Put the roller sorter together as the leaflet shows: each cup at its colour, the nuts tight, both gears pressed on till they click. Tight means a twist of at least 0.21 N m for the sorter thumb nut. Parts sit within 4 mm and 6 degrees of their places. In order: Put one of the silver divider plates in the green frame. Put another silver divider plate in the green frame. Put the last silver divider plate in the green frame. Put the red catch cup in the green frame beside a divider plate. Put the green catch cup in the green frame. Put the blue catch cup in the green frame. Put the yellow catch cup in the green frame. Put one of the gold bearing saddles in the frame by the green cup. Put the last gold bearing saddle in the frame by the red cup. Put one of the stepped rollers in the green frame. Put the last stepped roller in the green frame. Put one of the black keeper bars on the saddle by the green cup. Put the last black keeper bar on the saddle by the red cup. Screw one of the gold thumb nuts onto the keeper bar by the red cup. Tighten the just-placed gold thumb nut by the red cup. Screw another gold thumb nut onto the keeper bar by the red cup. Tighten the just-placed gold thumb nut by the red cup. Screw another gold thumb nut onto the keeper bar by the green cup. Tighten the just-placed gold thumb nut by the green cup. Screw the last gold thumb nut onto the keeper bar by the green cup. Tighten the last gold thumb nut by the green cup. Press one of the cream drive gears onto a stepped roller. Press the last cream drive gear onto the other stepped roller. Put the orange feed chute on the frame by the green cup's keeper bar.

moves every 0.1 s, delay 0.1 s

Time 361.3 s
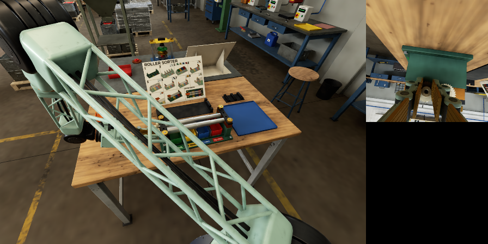C545 R463662385591534525474500597020e430527334 E485545

R496501499
R495501499
hold
hold
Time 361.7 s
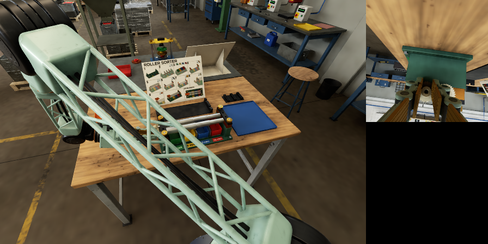C545 R462662384591534524474500597020e430528334 E485545

hold
R500500500500500500500
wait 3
R499500500500500500510
R499500500500500500507
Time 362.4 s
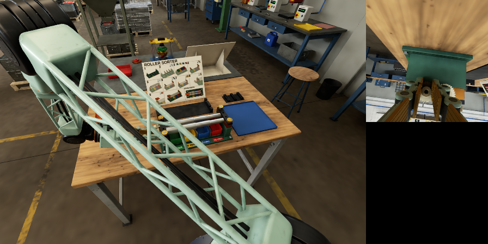C545 R462662384591534524474500597020e430528334 E485545

hold
hold
R496500498
R486501496
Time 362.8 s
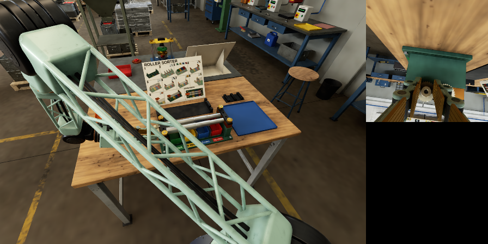C545 R461662384591534524474500597028e429528333 E485545

R477497496499499501540
R474487500495497502540
R475482506490495504540
R472489514485493507534
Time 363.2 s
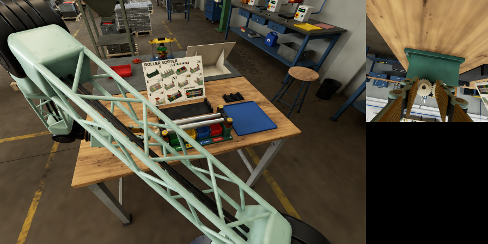C545 R452658384589537525471505596045e428527330 E485545

R469497519481491508500
R467499521480490509500
R467500521480490510500
R467500521481488510500
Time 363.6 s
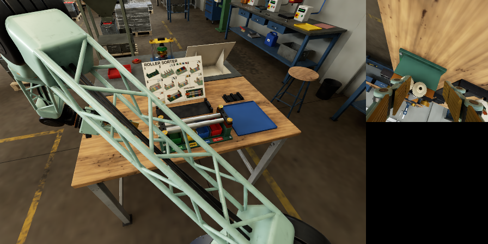C545 R436656393580556522456530585072e433520331 E485545

R467499521482487511500
R467499520483486511500
R468499522483485511500
R467500521483484512500
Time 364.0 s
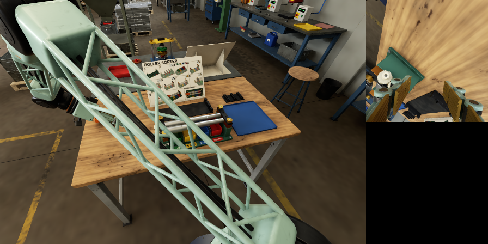C545 R423656400568570519438542566072e436517333 E485545

R467499521484484512500
R467499521486483512500
R467500521487483513500
R467499520487482513500
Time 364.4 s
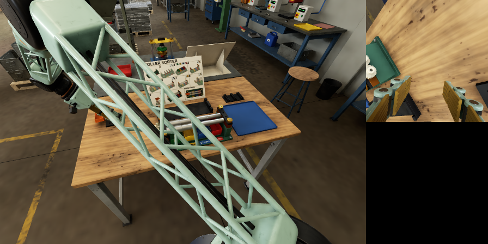C545 R406655410550585514417543534072e441517338 E485545

R467499521488481513500
R467500521488482514500
R467500521489482514500
R467500522491481514500
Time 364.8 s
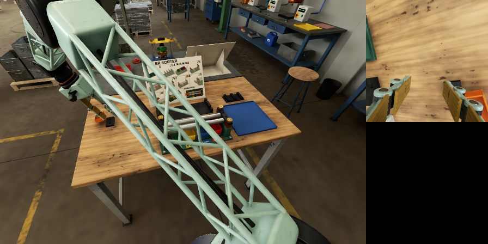C545 R391655419531595508405531502072e444519344 E485545

R467500521493480515500
R467499521494480516500
R468499520494480515500
R471503519494481514500
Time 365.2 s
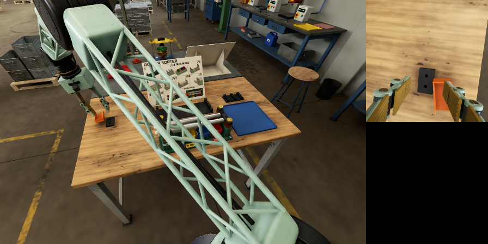C545 R377654428511599504405512470072e446523350 E485545

R477508514495485512500
R487513509498493508500
R494514504
hold
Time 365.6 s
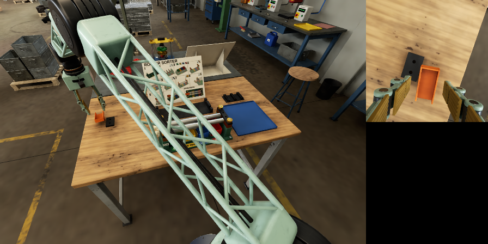C545 R370658432501600500409501458072e447529355 E485545

R500502501
hold
hold
hold
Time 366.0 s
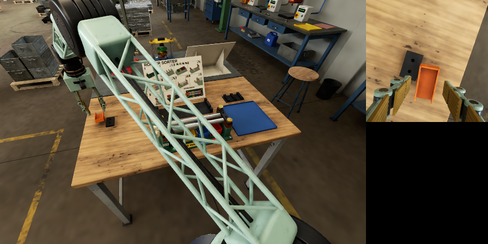C545 R370659432500600500409500458072e447528355 E485545

hold
R502501500
hold
hold
